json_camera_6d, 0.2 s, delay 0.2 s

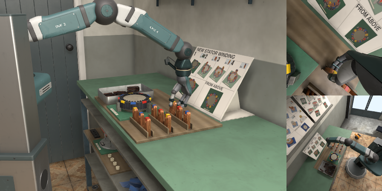R 130 42 1218, -55 84 0, 74 48 48, 11, tips 16 35 123, 24 61 125, 7 62 125. Base. Camera 462, -1 -96 -29
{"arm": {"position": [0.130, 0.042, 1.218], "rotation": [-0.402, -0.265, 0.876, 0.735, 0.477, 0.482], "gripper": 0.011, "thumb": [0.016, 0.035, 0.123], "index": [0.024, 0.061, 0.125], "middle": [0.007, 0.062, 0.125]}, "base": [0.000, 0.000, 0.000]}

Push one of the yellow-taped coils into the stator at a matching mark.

{"arm": {"position": [0.143, 0.028, 1.220], "rotation": [-0.402, -0.265, 0.877, 0.734, 0.479, 0.481], "gripper": 0.000, "thumb": [0.016, 0.040, 0.122], "index": [0.023, 0.057, 0.124], "middle": [0.006, 0.056, 0.123]}, "base": [0.000, 0.000, 0.000]}
